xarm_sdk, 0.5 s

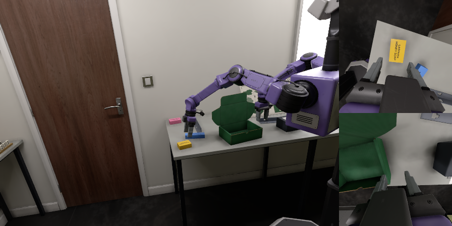R 433 -93 119, 1 0 -100, -26 -97 0, 50. L 624 395 100, 5 21 -98, 95 -30 -2, 70. Base. Camera -370 1048 695, 83 -44 -35, -50 -86 -10
right.set_servo_cartesian([433.2, -92.6, 119.2, -179.9, -0.3, -14.9])
right.set_gripper_position(451)
left.set_servo_cartesian([624.4, 394.9, 100.5, -178.9, -12.2, 72.3])
left.set_gripper_position(634)
base.move(0.0, 0.0, 0.0)

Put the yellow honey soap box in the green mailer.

right.set_servo_cartesian([432.8, -92.6, 119.1, -180.0, -0.3, -14.9])
left.set_servo_cartesian([633.8, 406.3, 82.9, -180.0, -13.4, 75.7])
